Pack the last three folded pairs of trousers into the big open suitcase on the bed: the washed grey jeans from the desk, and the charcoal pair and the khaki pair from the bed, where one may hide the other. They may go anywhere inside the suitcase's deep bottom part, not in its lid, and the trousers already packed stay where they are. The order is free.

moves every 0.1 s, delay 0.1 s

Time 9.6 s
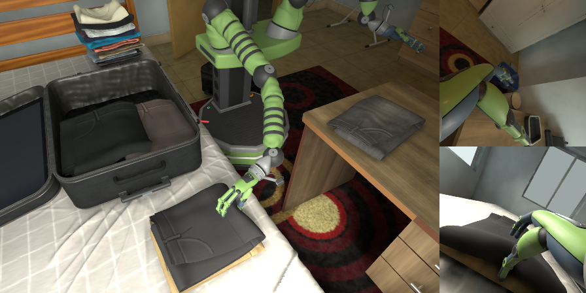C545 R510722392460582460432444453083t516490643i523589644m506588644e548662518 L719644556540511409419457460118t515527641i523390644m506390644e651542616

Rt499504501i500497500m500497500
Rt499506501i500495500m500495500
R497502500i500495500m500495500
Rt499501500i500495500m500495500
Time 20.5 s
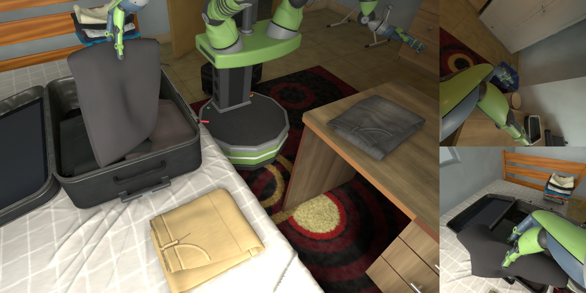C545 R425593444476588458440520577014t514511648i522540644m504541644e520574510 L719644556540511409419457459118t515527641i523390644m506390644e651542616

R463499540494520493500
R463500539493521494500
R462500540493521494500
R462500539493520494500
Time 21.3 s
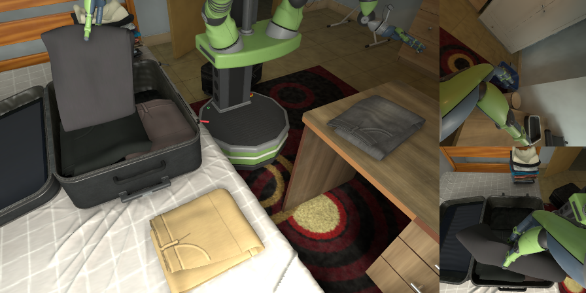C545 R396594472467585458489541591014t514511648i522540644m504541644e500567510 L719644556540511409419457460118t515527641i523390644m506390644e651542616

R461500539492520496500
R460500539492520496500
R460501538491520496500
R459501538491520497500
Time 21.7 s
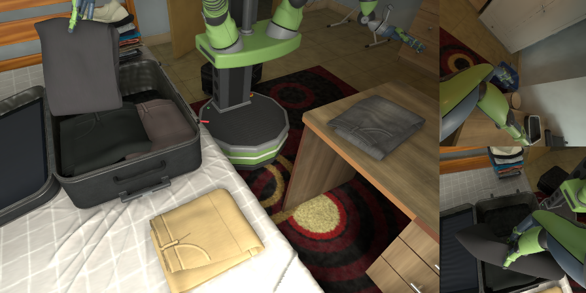C545 R381594485461583459515549586014t514512648i522540644m504541644e487565512 L719644556540511409419457460118t515527641i523390644m506390644e651542616

R460501538491520498500
R460501538491521498500t502525500
R459500538491521497500
R459500538491520497500e454500515
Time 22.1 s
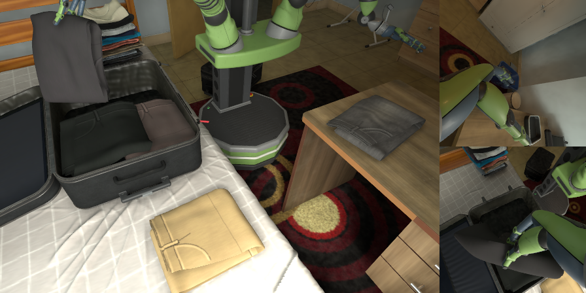C545 R365595499454580462538557573014t514512647i522540644m504542644e472563516 L719644556540511409419457460118t515527641i523390644m506390644e651543616

R459501538491520498500t502525501
R459501537491520498500
R459500537491520498500
R461500537491519498500t503525500
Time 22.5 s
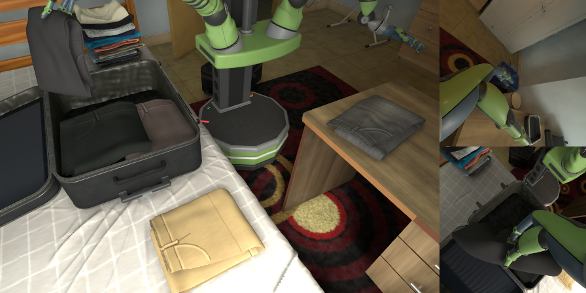C545 R349595512447578466557562555013t513513648i522540644m504542644e455564523 L719644556540511409419457460118t515527641i523390644m506390644e651543616

R464500534491518498500
R471500527493515499500
R479499520495511499500
R489499512
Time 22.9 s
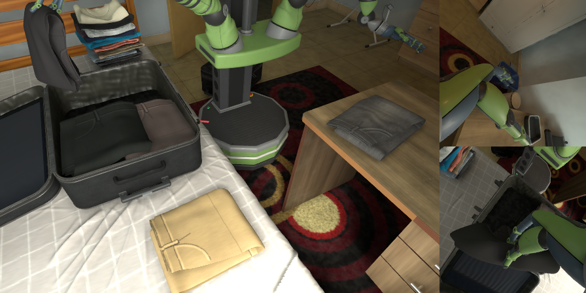C545 R337595523443577471567564537014t513513647i522540644m504543645e442566530 L719644556540511409419457460118t515527641i523390644m506390644e651543616

R496499506498502500500
hold
R501499501499500501500
hold
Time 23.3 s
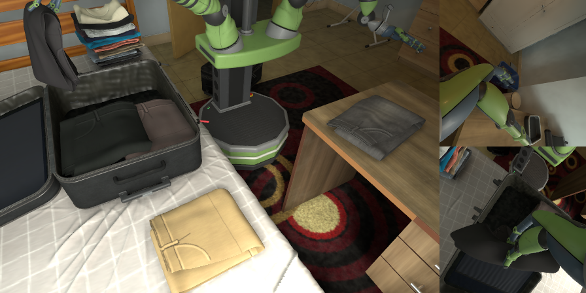C545 R336595524443577471568564535014t513513647i523540644m504542645e440566532 L719644556540511409419457459118t515527641i523390644m506390644e651543616

R501499502
hold
hold
hold
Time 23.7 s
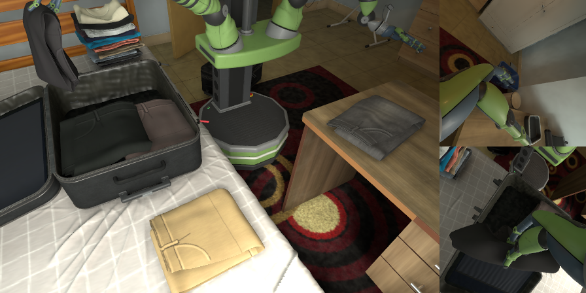C545 R336595524443577471568564535014t513513647i523540644m504543645e440566531 L719644556540511409419457459118t515527641i523390644m506390644e651543616

hold
hold
hold
hold
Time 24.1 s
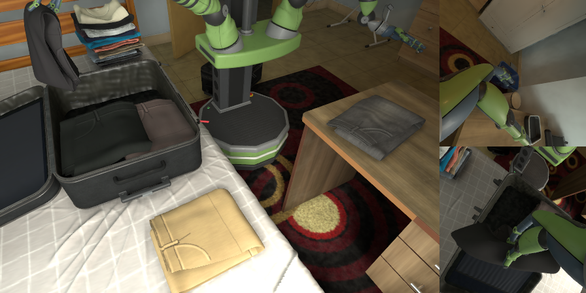C545 R336595524443577471568564535014t513513647i523540644m504543645e440566531 L719644556540511409419457459118t515527641i523390644m506390644e651543616

hold
hold
hold
hold
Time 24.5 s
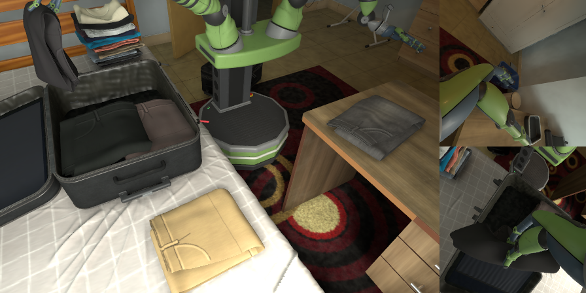C545 R336595524443577471568564535014t513513647i523540644m504543645e440566531 L719644556540511409419457459118t515527641i523390644m506390644e651543616

hold
hold
hold
hold
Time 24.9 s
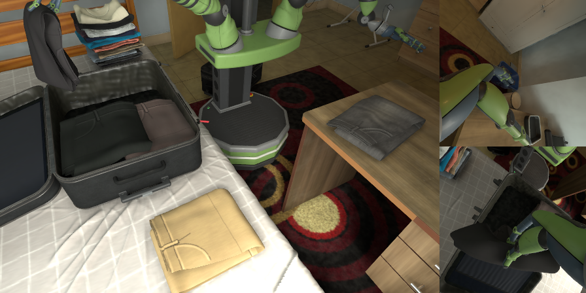C545 R336595524443577471568564535014t513513647i523540644m504543645e440566531 L719644556540511409419457459118t515527641i523390644m506390644e651543616

hold
hold
hold
hold
hold
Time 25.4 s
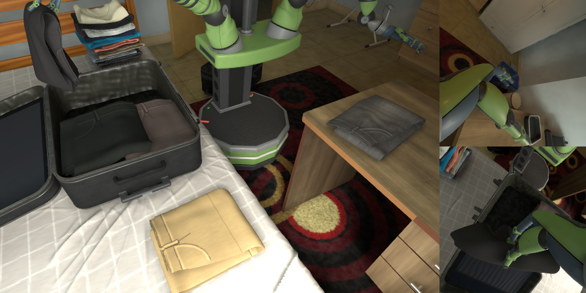C545 R336595524443577471568564535014t513513647i523540644m504542645e440566531 L719644556540511409419457459118t515527641i523390644m506390644e651543616

hold
hold
hold
R505509504501500498500
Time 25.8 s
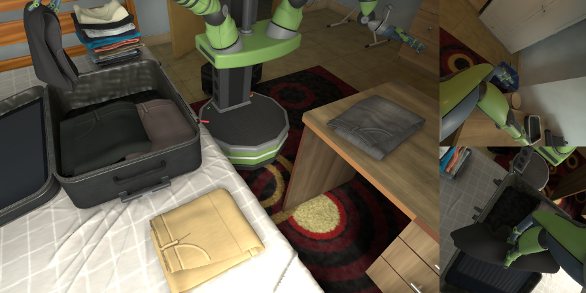C545 R336596524443577471568564535013t513513647i523540644m504542645e440566531 L719644556540511409419457459118t515527641i523390644m506390644e651543616

R509521507502500496500
R513537509503500493500
R514548509503501493500e505516482
R510559508503501494500e504521480
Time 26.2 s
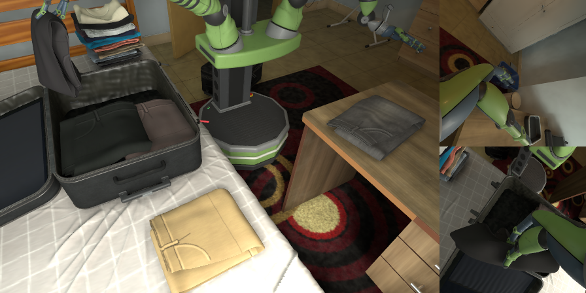C545 R340607526448581473572558537013t513513647i523540644m504543645e442569527 L719644556540511409419457459118t515527641i523390644m506390644e651543616

R506565504
R501568503501500498500
R500569501
R500570501e499528484
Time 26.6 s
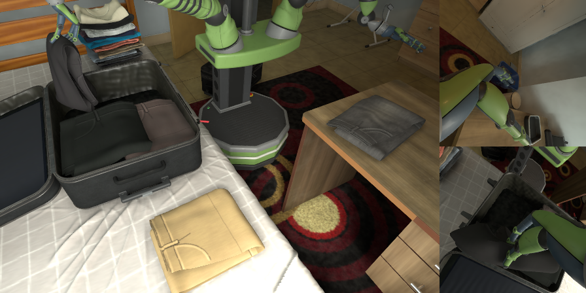C545 R341632527452584475575555538013t513513647i523540644m504543645e443579520 L719644556540511409419457459118t515527641i523390644m506390644e651543616

R503570502e500528484
R510567506e504525484
R518562511500500500500e510521484
R527557515501500499500
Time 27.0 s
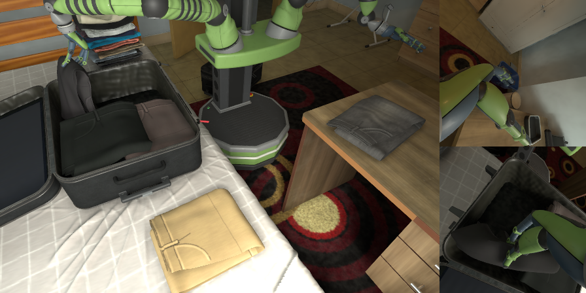C545 R344658528452584475575554538013t513513647i523540644m504542645e444589514 L719644556540511409419457459118t515527641i523390644m506390644e651543616

R533552518
R537550520501500498500
R539549520
R540548521501501498500e517512487
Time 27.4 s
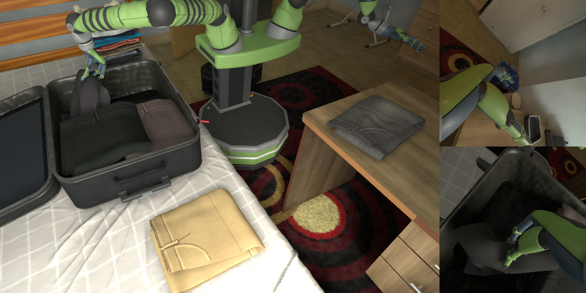C545 R356677535453585476576553539013t513513647i523540644m504542645e451593509 L719644556540511409419457459118t515527641i523390644m506390644e651543616

R539547521501501497500
R537543520502500497500
R534539518502500497500
R533536517502500497500
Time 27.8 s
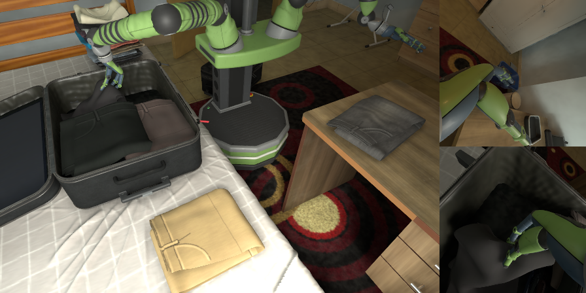C545 R370693542456587477577550539013t513513647i523540644m504542645e455598505 L719644556540511409419457459118t515527641i523390644m506390644e651543616

R532535517501500497500e508513493
R532535517501500497500
R532535517501500497500
R532535517502500497500
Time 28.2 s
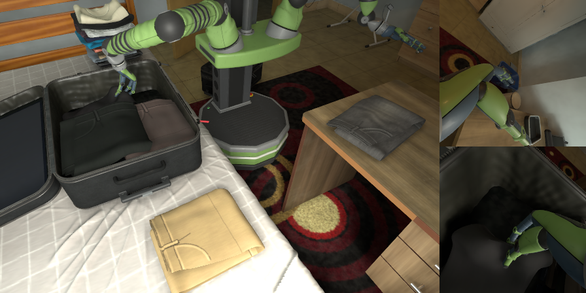C545 R382706548459588479579547540013t513513647i523540644m504542645e457604502 L719644556540511409419457459118t515527641i523390644m506390644e651542616

R531533517502500497500
R526528514
R520521511501500498500
R512512507e503507498
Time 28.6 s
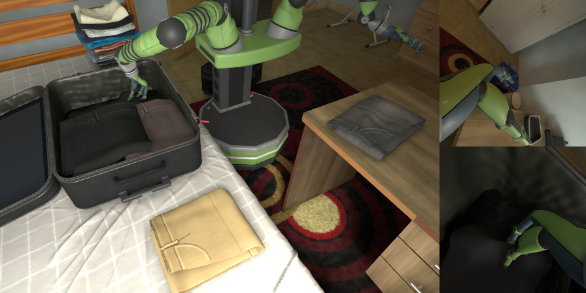C545 R392718553461590480580544541013t513513647i523540644m504542645e458608501 L719644556540511409419457459118t515527641i523390644m506390644e651543616

hold
R502501501500500499500 L500501501
hold
hold
R500500500500500499500i494483489
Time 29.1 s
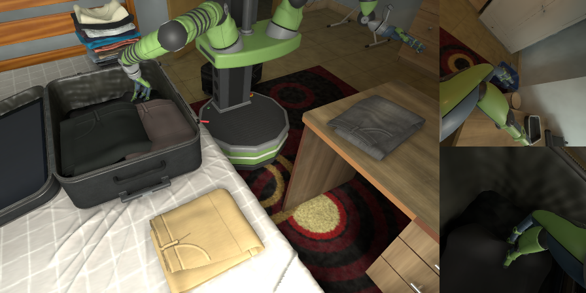C545 R393718554462590481580543541013t514513647i523540644m504542645e459610501 L719644556540511409419457459118t515527641i523390644m506390644e651543616

Rt502517501i498494494m501499496
Rt502499500i501514499m502518500
Rt501487498i502536501m502541502
Rt500483497i500532500m501533500
